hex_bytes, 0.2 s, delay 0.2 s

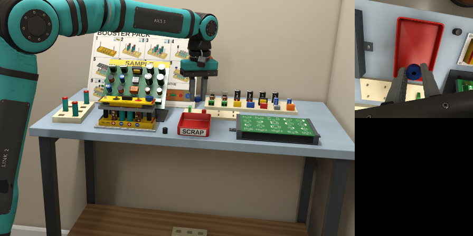R 75 359 1288, 0 100 0, -97 0 -26, 24. Camera 1312, 1 32 95, 100 -3 0

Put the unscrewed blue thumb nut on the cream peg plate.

66669B8B37F57F9887FFF
